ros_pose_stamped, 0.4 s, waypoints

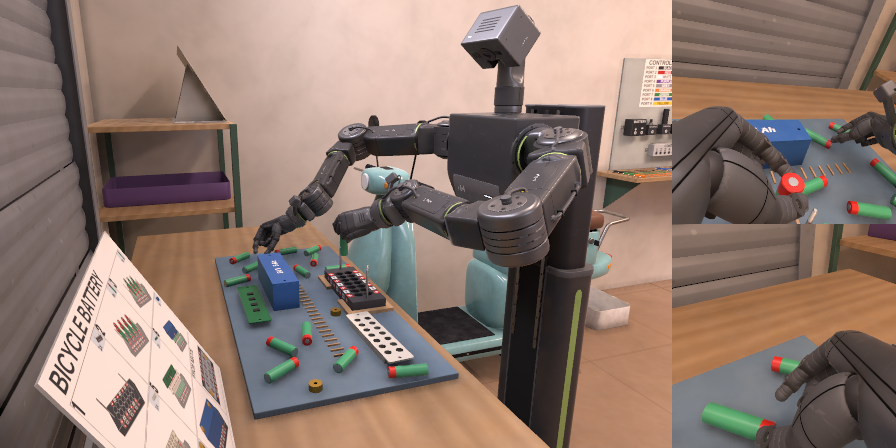R 606 -255 55, 50 41 -77, 63 -77 0, 13, tips 12 21 105, 13 58 106, 5 37 63, -8 34 56, -17 33 50. L 440 -54 150, 0 -81 -59, -100 0 0, 5, tips 13 -28 104, 13 -53 105, 5 -38 52, -9 -35 47, -18 -35 43. Base. Camera 791 997 461, -29 -92 -26, -95 30 -1
right_pose: {position: {x: 0.6061, y: -0.2546, z: 0.0548}, orientation: {x: -0.885, y: -0.316, z: -0.321, w: 0.115}}
right_gripper: {position: 0.0133}
right_thumb: {thumb_x: 0.0121, thumb_y: 0.0212, thumb_z: 0.1049}
right_index: {index_x: 0.0127, index_y: 0.0576, index_z: 0.1056}
right_middle: {middle_x: 0.0051, middle_y: 0.0366, middle_z: 0.0627}
right_ring: {ring_x: -0.0082, ring_y: 0.0338, ring_z: 0.0559}
right_little: {little_x: -0.0174, little_y: 0.0327, little_z: 0.0502}
left_pose: {position: {x: 0.4397, y: -0.0538, z: 0.1498}, orientation: {x: 0.631, y: -0.630, z: 0.321, w: 0.320}}
left_gripper: {position: 0.0049}
left_thumb: {thumb_x: 0.0130, thumb_y: -0.0277, thumb_z: 0.1038}
left_index: {index_x: 0.0135, index_y: -0.0525, index_z: 0.1050}
left_middle: {middle_x: 0.0053, middle_y: -0.0380, middle_z: 0.0524}
left_ring: {ring_x: -0.0088, ring_y: -0.0352, ring_z: 0.0471}
left_little: {little_x: -0.0185, little_y: -0.0351, little_z: 0.0426}
base: {forward: 0.0000, left: 0.0000, turn_left: 0.000}

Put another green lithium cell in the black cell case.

right_pose: {position: {x: 0.6060, y: -0.2546, z: 0.0547}, orientation: {x: -0.885, y: -0.316, z: -0.321, w: 0.115}}
right_thumb: {thumb_x: 0.0120, thumb_y: 0.0212, thumb_z: 0.1049}
right_index: {index_x: 0.0125, index_y: 0.0578, index_z: 0.1056}
right_middle: {middle_x: 0.0050, middle_y: 0.0366, middle_z: 0.0631}
right_ring: {ring_x: -0.0084, ring_y: 0.0342, ring_z: 0.0553}
right_little: {little_x: -0.0171, little_y: 0.0327, little_z: 0.0503}
left_pose: {position: {x: 0.4276, y: -0.0623, z: 0.1514}, orientation: {x: 0.613, y: -0.613, z: 0.353, w: 0.351}}
left_gripper: {position: 0.0000}
left_thumb: {thumb_x: 0.0140, thumb_y: -0.0388, thumb_z: 0.1008}
left_index: {index_x: 0.0145, index_y: -0.0415, index_z: 0.1020}
left_middle: {middle_x: 0.0052, middle_y: -0.0380, middle_z: 0.0524}
left_ring: {ring_x: -0.0089, ring_y: -0.0353, ring_z: 0.0470}
left_little: {little_x: -0.0182, little_y: -0.0351, little_z: 0.0424}
base: {forward: 0.0000, left: 0.0001, turn_left: 0.000}
